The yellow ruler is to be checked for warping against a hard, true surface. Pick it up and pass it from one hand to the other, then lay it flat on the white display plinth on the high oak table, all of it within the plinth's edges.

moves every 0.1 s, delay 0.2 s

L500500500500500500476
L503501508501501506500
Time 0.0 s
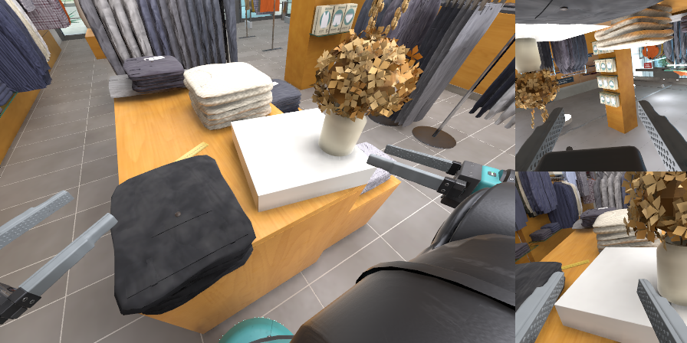C546 R553558320433518572574527562080e565589232 L436560291539507592408495539080e432587179

L509501520502502515500
L515500532503504525500
L519500543504507534500
L517502549505509540500e462495566
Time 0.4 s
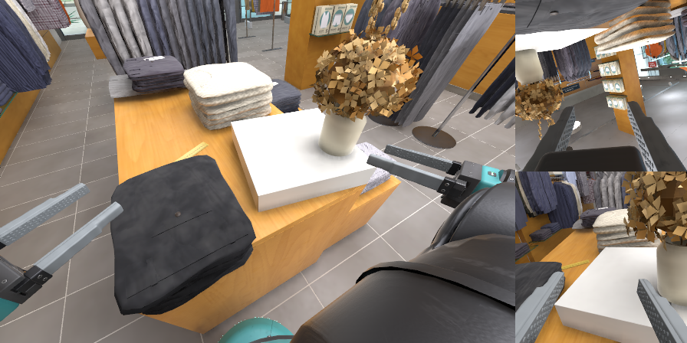C546 R553558320433518572574527562080e565589232 L440560299540513591413474542056e424587188

L513503551506511542500e469489570
L508504550506514542500
L502505549506516541500
L495507547506517540500
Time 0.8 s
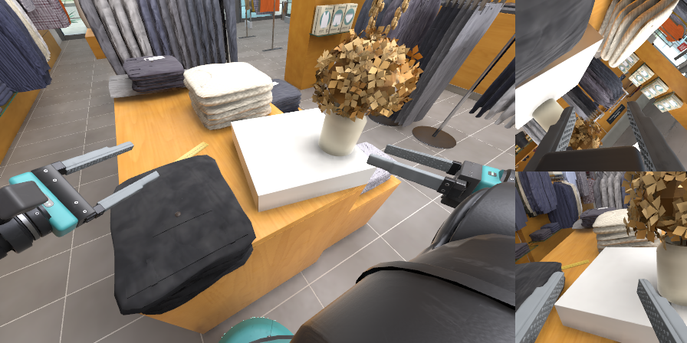C546 R553558320433519572574527562080e564589232 L446561324542533584460423550056e409582217

L490508544506519539500
L483508541506521538500
L476510537507523538500
L471511533507525536500
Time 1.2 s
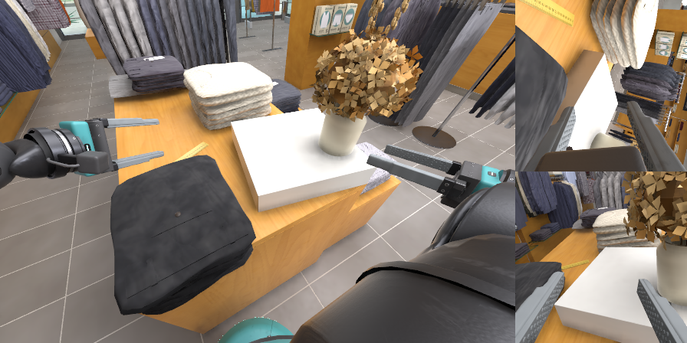C546 R553558320433518572574527562080e564589232 L441565343542550576524414544056e402569238

L466512529506526535500
L464513524506527534500
L463514519506528534500
L465514515505530533500
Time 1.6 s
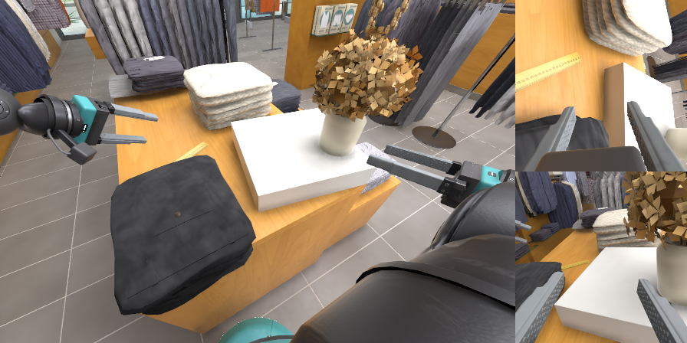C546 R553558320433518572574527562080e564589232 L428570354540563566572434519056e401556251

L468513511505531531500
L475513508505532529500
L481512505504533528500
L488509503503529524500
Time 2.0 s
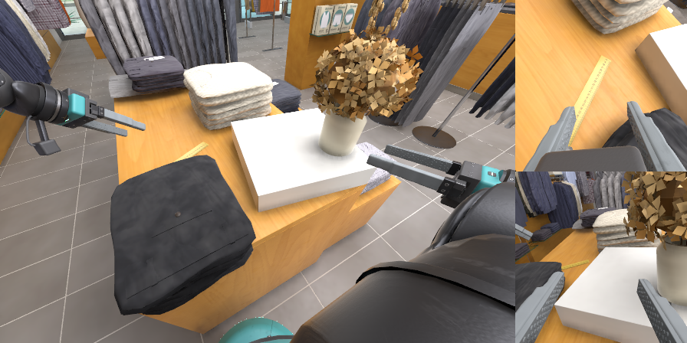C546 R553558320433518572574527562080e564589232 L415576359536576554593474475056e405545262

L494507501502523518500
L498504500501514511500
hold
hold
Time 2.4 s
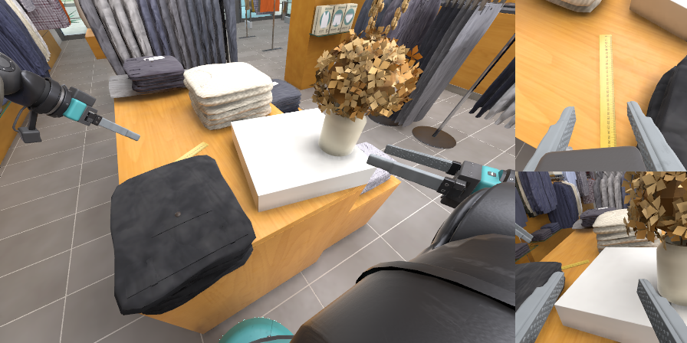C546 R553558320433518572574527562080e564589232 L412579360531584544582500442056e410538268

hold
R500502500 L499503500
R500507500e500508500 L500508500e499507500
R500515500e501516500 L500514500e499515500
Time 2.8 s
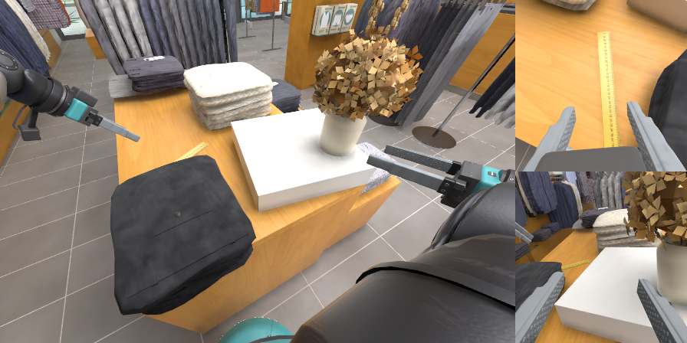C546 R553559320433519572574527562080e564589232 L412579360531584544582500442056e410538269

R500521500e500521500 L500520500e500521500
R500525500e497522499 L500525501e500523500
R500526500e496522499 L500527500e500524500
R500522500e499521500 L500523500e500522500
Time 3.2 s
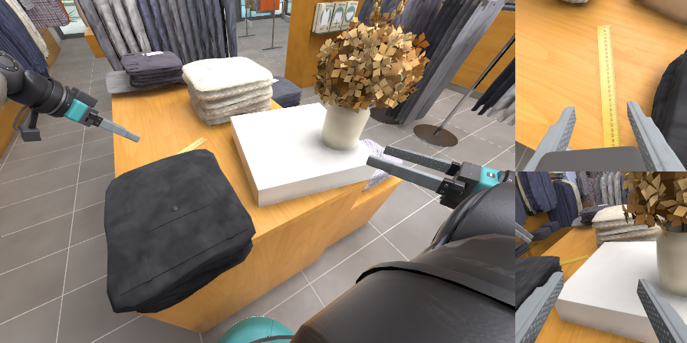C546 R553559320433518572574527562080e564590231 L412580360531584544582500443056e410538268

R500520500e501520500 L500519500e500520500
R500520500e501520500 L500520500e500520500
R500520500e501520500 L500520500e500520500
R500520500e501520501 L500520500e500521500
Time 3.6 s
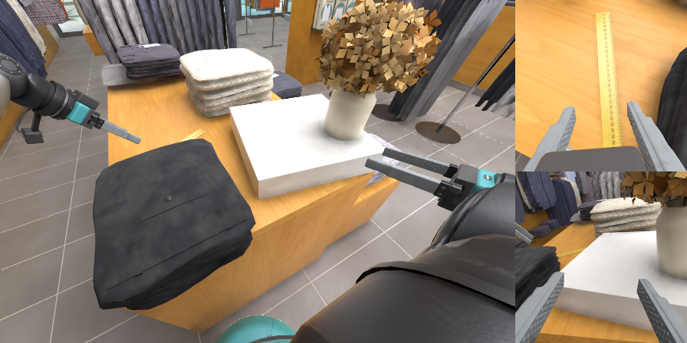C546 R553560320433518572574527562080e563590231 L412581360531584544582500442056e410539268

R500520500e501520501 L500520500e500521500
R500520500e500520500 L500521500e500521500
R500518500e502519501 L500518500e500519500
R500512500e505517502 L500512500e499515500
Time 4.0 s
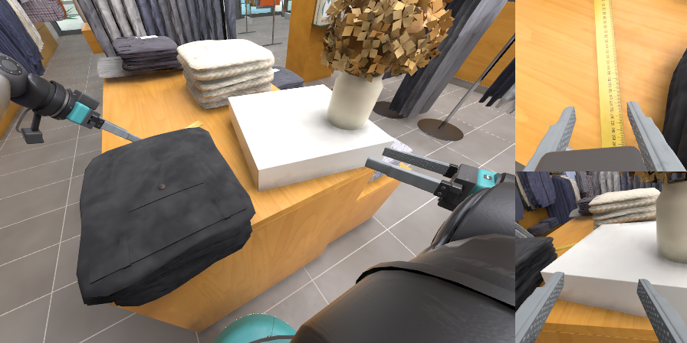C546 R553560320433518572574527562080e563589231 L412581360531584544582500443056e410538268

hold
R500501500
hold
hold
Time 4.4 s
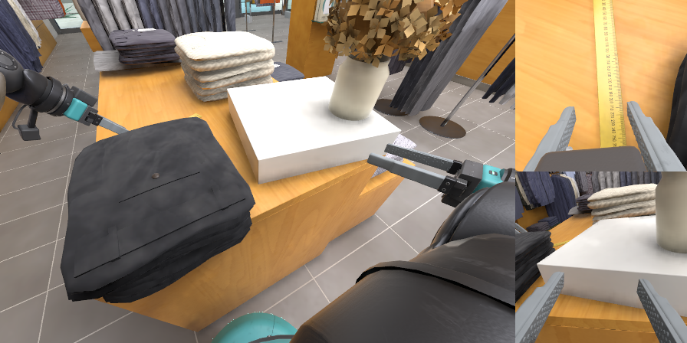C546 R553558320433518572574527562080e565589232 L412579360531584544582500443056e410538268

hold
L505507504
L511514509500501500500
L514520511
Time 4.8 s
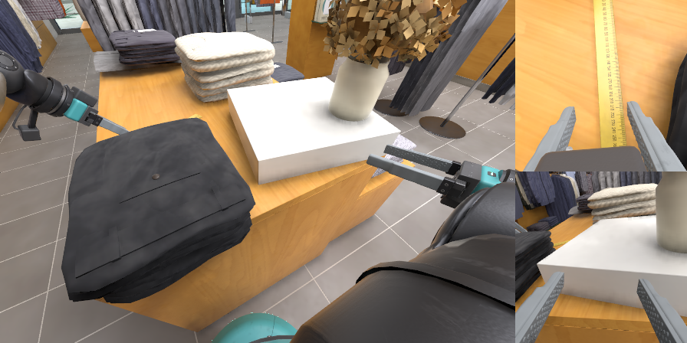C546 R553558320433518572574527562080e564589232 L413581361531584544582500442056e411538269

L513521511501501500500
L508519508
L503514505
L501507502
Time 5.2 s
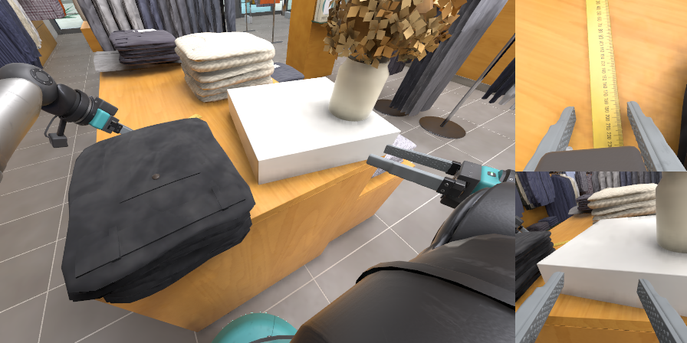C546 R553558320433518572574527562080e564589232 L418589365532584544581500441056e417540273

hold
hold
R500500501500500500478 L500504501500500501460
L500504501500500501460
L499504501500499501460
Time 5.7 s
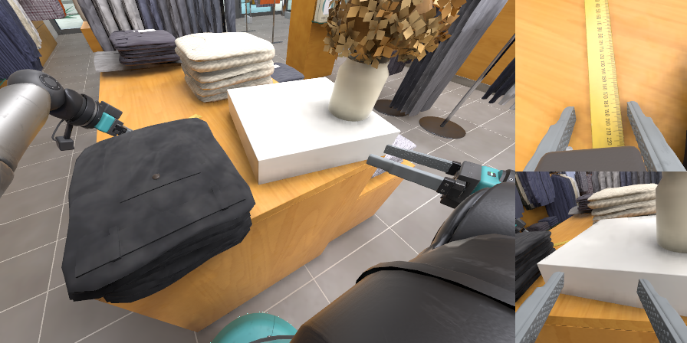C546 R553558320433518572574527562076e564589232 L418589365533584544580500441052e418540274

L498504501500499500460
L498504501500499500466
hold
R495501505500499499500 L498497500
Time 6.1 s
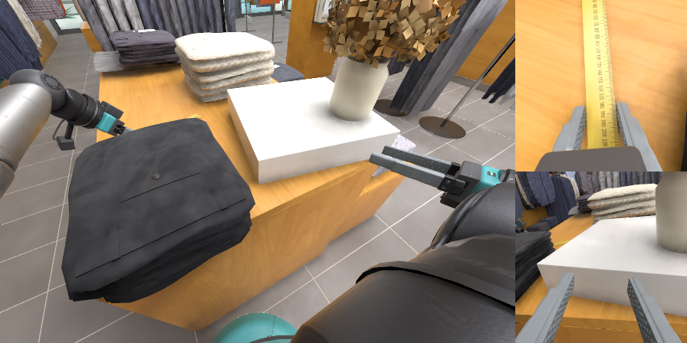C546 R553558320433518572574527562058e564589232 L418589365533584544581500441033e418540274

R486501513499497499500 L496485499
R475500522498495498500 L494467498
R465500530498494496500 L493453495
R458499534498493496500 L492447492
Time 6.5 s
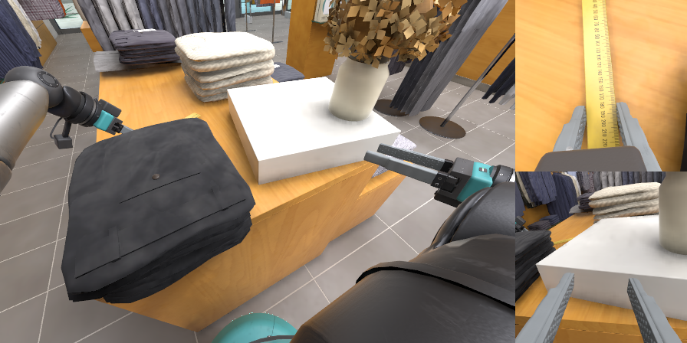C546 R549559324431520570572527564058e567590237 L417585365532584544581500441033e417537273

R455498533498492496500 L492446488
R452496529498491495500 L494448482500501500500
R450494524498490494500 L496453474500502500500
R449491515498488494500 L501462466500503499500e473497476
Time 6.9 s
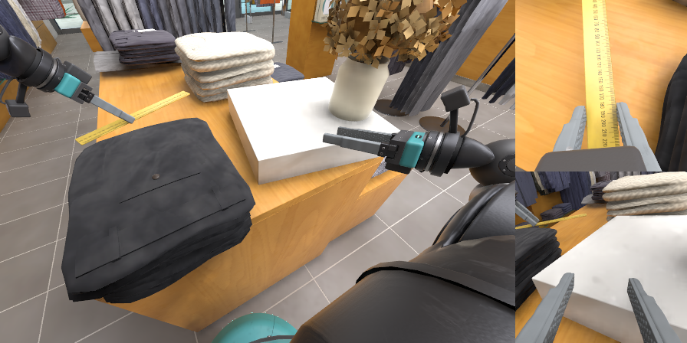C546 R530558338425526560566525571058e575589255 L414562361532584544581500441033e411528270

R448487506498487493500 L508474458500504499500
R450484493498485491500 L516488452499505499500
R453482479498482490500 L522499450499506499500
R459482466499479489500 L527506450499507499500
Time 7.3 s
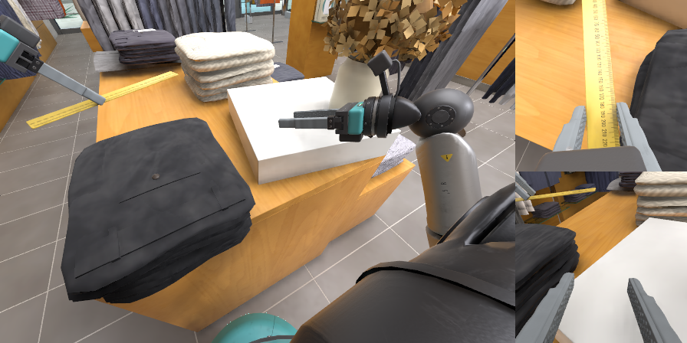C546 R508554343418536544554521582058e581579279 L415547345533584544578501438033e399531258

R467483457500476487500 L531511452499508499500
R477486457500475486500 L532511458499508499500
R486491465501477487500e506451530 L529510466499507499500
R492494472502480489500e505455521 L526508471499507499500e494507484
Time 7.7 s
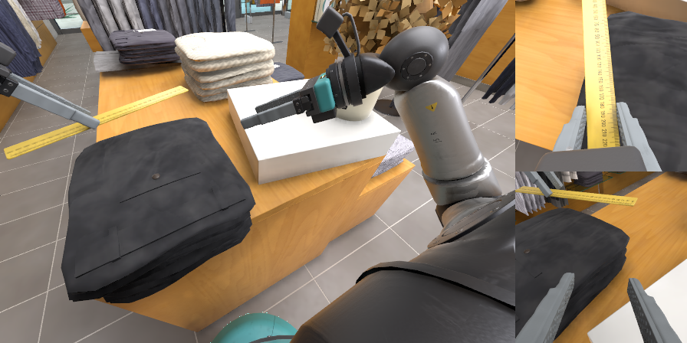C546 R491546328417553516528515595058e585559299 L427549323537584540572501431033e392539245

R494495476502480489500e497462521 L526507472499507499500
R496497479503480490500e486478522 L526506473500506500500
R497499482504479490500e474492525 L528506474500507500500
R498501482506477488500 L531505471499508499500
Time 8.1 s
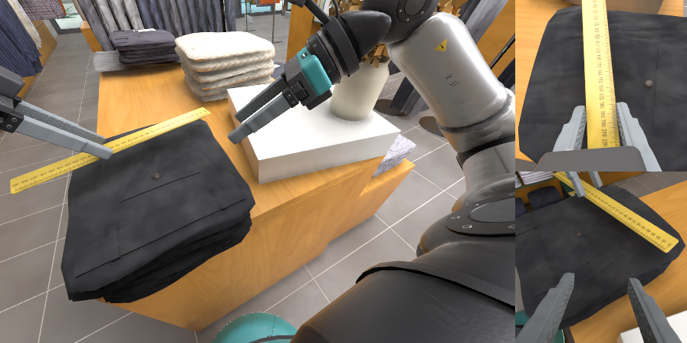C546 R487544315428568491496509600058e583544309 L440552309541584536564501423033e390542239

R499502485508474487500 L536504468499509499500
R500503489509474487500 L536503469500509500500
R501503493508479490500e474489516 L530501476500507500500
R501502497505486494500e488488508 L520500484499505499500
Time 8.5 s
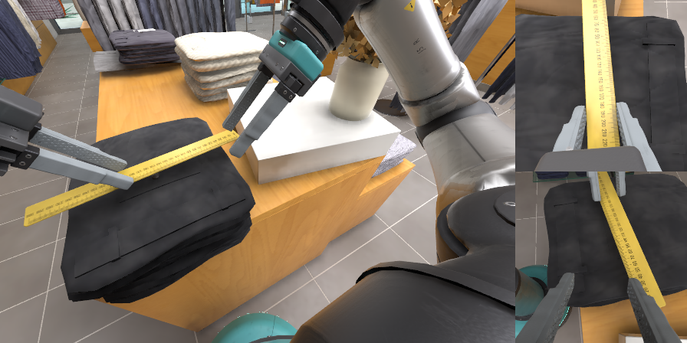C546 R487545309445580477465503594058e567542320 L453554297545584531556501417033e390544238

R501501500502494498500 L509500493
hold
hold
hold
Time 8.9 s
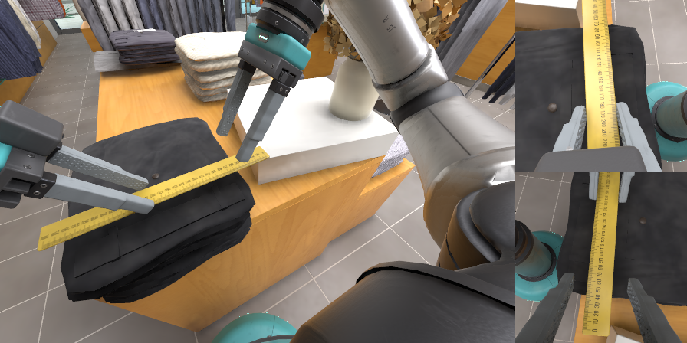C546 R487545308456586473449500586058e563539322 L460554291547584527551500414033e391544239

R494510496
R489520493500501501500
R488521493499501502500
R490518494
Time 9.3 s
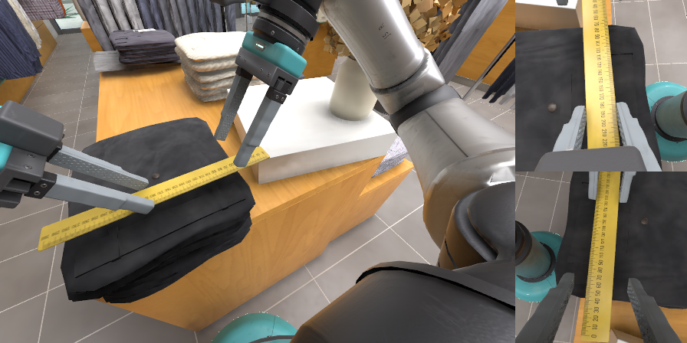C546 R485550306455585474449500586058e563542322 L460554291547584527551500414033e391544239

R494510496500500501500
hold
hold
R500500501
